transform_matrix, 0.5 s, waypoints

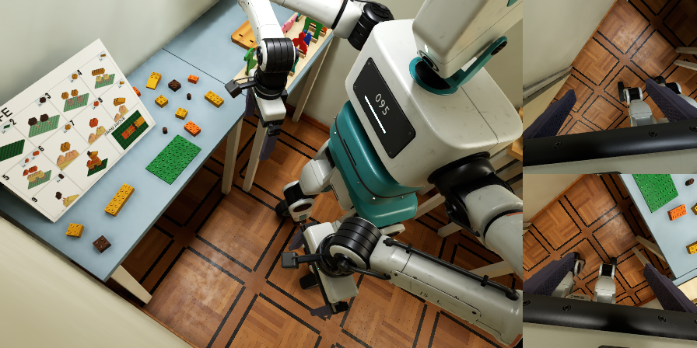R 355 -112 242, 0 0 -100, 0 -100 0, 128. L 354 261 235, 0 0 -100, 0 -100 0, 128. Base. Camera 589 328 927, -27 -41 -87, -94 29 16
right matrix: 1.000 -0.002 0.001 0.355 -0.002 -1.000 0.000 -0.112 0.001 0.000 -1.000 0.242; gripper: 0.128
left matrix: 1.000 0.001 0.003 0.354 0.001 -1.000 0.000 0.261 0.003 0.000 -1.000 0.235; gripper: 0.128
base: 0.000 0.000 0.000

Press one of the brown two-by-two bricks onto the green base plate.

right matrix: 1.000 -0.002 -0.001 0.355 -0.002 -1.000 0.000 -0.112 -0.001 0.000 -1.000 0.241
left matrix: 1.000 0.002 0.001 0.355 0.002 -1.000 0.000 0.261 0.001 0.000 -1.000 0.235
base: 0.134 0.002 0.029
